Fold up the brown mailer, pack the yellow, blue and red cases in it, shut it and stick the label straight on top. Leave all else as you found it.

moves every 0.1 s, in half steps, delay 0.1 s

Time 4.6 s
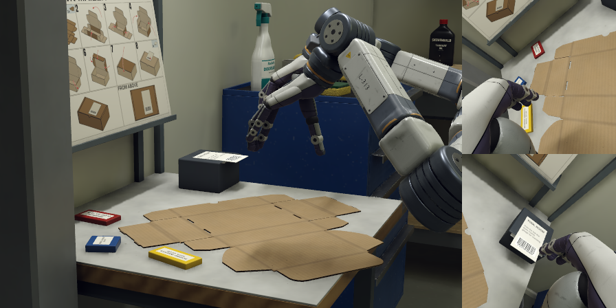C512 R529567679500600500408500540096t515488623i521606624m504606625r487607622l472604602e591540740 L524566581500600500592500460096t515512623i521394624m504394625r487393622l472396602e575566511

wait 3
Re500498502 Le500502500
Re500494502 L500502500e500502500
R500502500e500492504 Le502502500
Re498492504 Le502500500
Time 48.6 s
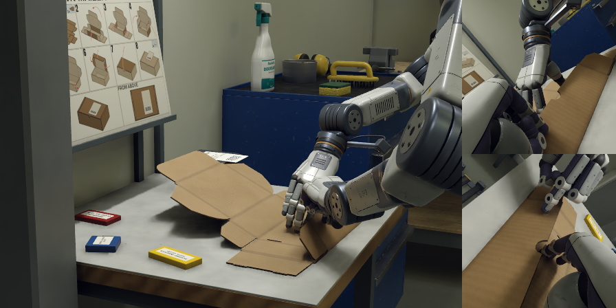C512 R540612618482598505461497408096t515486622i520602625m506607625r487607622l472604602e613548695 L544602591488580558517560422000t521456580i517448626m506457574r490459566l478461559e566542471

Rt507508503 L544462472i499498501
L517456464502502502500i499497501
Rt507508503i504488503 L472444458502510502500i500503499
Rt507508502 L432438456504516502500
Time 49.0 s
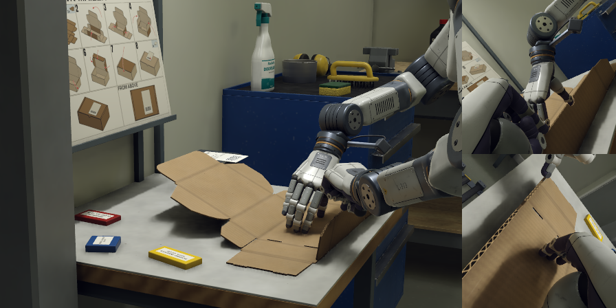C512 R540612618481598505461497408096t515487623i520602625m504605626r487607622l472604602e613548695 L551592583485578560519562424000t521456580i516448626m506457574r490459566l478461559e573533462

Ri504488503 L410438459506518499500i501504499
Rt506508502i504489502 L401450472506514499500
Rt508508502 L391464491506512499500
Rt506508503m500499500 L386476508508510499500
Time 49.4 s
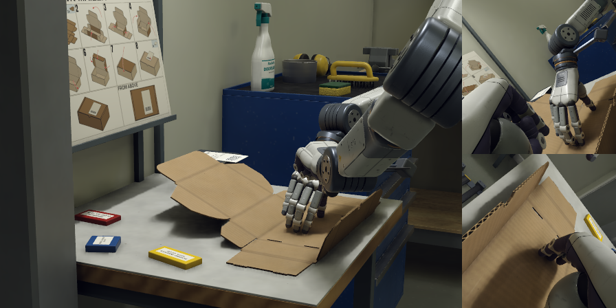C512 R540612618482598505461497408096t516487623i521602625m504605626r487607622l472604602e613548695 L536582577490576564511565425000t521456580i517452625m506457574r490459566l478461559e555517460

Rt507508503i504489503 L379480516508510499500
Rt508508503 L377482518506510499500
Rt506508502m499500500 L377484520506508499500
Rt505508502m500501500 L384492528
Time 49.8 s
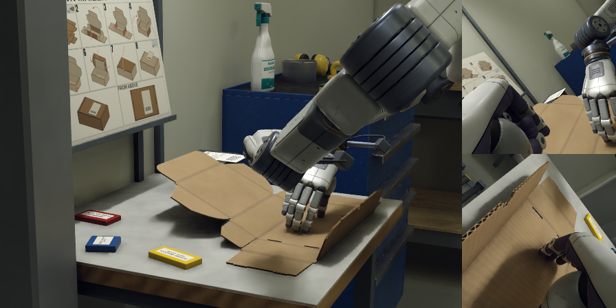C512 R540612618482598505460497408096t517488623i521602625m504605626r487607622l472604602e613548695 L511577579496573568505568427000t521456580i518452625m506457574r490459566l478461559e541517468

R510524505504500496500 L389504541500498500500
Ri503489502 L392516551498494500500
Rt505508502 L394520555496492500500
Rt505508502m500501499 L394520555496492500500
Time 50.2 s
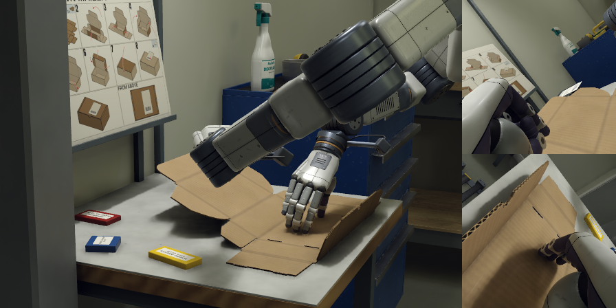C512 R540612618482598506460498408096t516488623i521603625m503605626r487607622l472604602e613548695 L490578587496572569505569428000t521456580i518452625m506457574r490459566l478461559e531523480

L394520557496492500500
Rt504508502i503488503 L407534558
Rt504509502i503487503 L429558564498496500500
Rt504508502 L447580567
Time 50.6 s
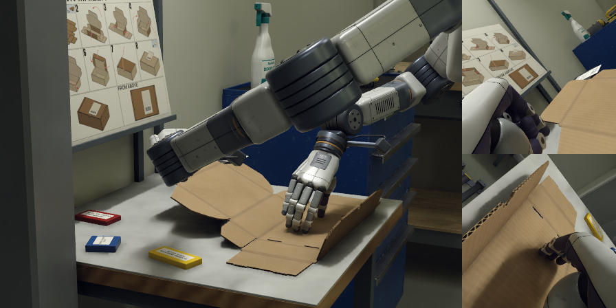C512 R540612618482598506460498408096t516488623i521603625m504606625r487607622l472604602e613548695 L473582597493574567508568427000t521456580i518452625m506457574r490459566l478461559e524527493

Rt504507502i503488503 L456590570
Rt504506501 L466574555
Rt504504501 L482540530
Rt504504500 L493512507
